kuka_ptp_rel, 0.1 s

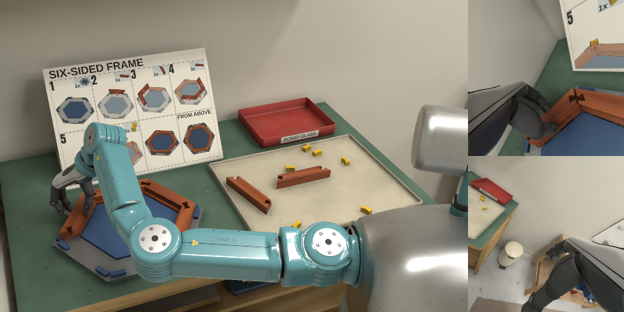R joints 165 68 -80 110 109 -115 47, 371 -333 300, 0 0 -100, 100 0 0, 96, tips 15 -12 123, 21 106 124, 4 106 125. L joints 128 93 -92 74 55 -92 54, 396 748 43, -4 -8 -100, -16 -98 8, 23, tips 15 -28 124, 21 -66 125, 4 -66 126. Torso joints 144. Base. Camera -648 448 891, 83 -4 -56, -3 -100 3

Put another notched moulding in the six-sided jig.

R: PTP_REL {A1 0.02, A2 -0.06, A3 0.01, A4 0.01, A5 0.02, A6 -0.01, A7 0.06}
L: PTP_REL {A1 -0.40, A2 0.82, A3 -0.22, A4 1.86, A5 -0.89, A6 0.62, A7 1.25}
L: GRIP(8.4)
